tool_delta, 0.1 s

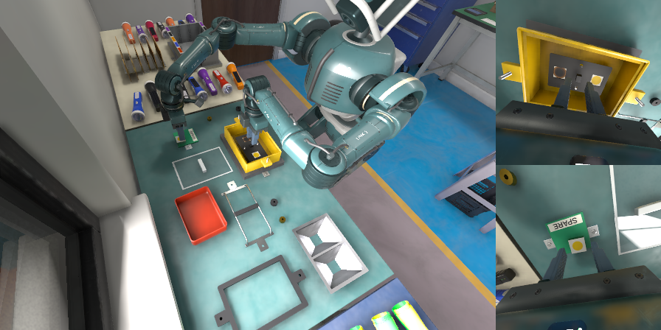R -215 637 616, -1 100 1, 38 1 -93, 47. L 48 620 584, 0 100 -1, 44 -1 -90, 27. Base. Camera 690, 4 80 60, 100 -5 0

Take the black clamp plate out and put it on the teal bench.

R500500500 L500501517 B500500500
